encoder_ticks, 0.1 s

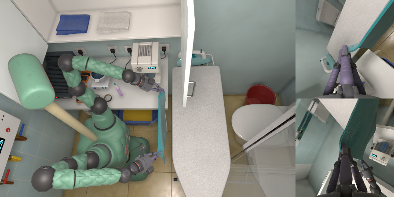R joints 3 -13 3 136 61 25 13, 452 -133 1134, 64 55 -54, -64 0 -76, 5. L joints 0 -31 23 123 -27 18 -23, 461 248 1154, 76 -8 -64, -41 -83 -38, 5. Torso joints 171. Camera 543 -349 2297, -13 43 -89, 99 5 -12
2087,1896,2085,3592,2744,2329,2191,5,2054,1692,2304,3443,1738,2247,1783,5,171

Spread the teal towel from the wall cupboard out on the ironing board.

2087,1896,2085,3592,2742,2328,2191,0,2053,1692,2304,3442,1737,2249,1784,0,171
